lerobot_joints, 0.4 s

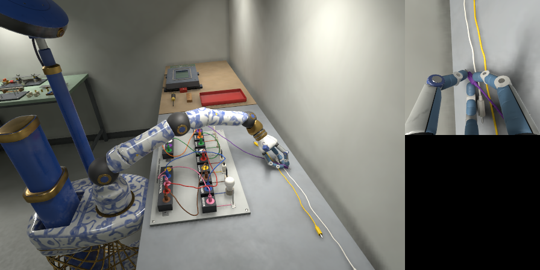R joints -16 63 2 45 -51 58 -96, 796 53 16, 51 -51 -70, -49 49 -72, 15, tips 0 -19 146, 9 3 144, -16 5 146. Torso joints 432. Base. Camera 413 -753 702, 4 85 -52, 99 -9 -7
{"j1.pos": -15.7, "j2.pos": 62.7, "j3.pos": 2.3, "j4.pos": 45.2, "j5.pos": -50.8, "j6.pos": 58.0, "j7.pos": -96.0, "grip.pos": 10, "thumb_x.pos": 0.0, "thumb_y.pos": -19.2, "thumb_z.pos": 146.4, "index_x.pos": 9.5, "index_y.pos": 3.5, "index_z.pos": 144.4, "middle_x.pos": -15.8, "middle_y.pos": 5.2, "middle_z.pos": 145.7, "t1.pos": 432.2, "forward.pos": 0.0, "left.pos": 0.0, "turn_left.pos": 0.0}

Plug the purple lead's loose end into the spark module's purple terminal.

{"j1.pos": -15.6, "j2.pos": 63.0, "j3.pos": 2.3, "j4.pos": 44.9, "j5.pos": -50.8, "j6.pos": 58.0, "j7.pos": -96.0, "grip.pos": 8, "thumb_x.pos": 0.0, "thumb_y.pos": -18.6, "thumb_z.pos": 146.4, "index_x.pos": -16.0, "index_y.pos": -4.0, "index_z.pos": 125.4, "middle_x.pos": 5.2, "middle_y.pos": -1.8, "middle_z.pos": 132.7, "t1.pos": 432.1, "forward.pos": 0.0, "left.pos": 0.0, "turn_left.pos": 0.0}
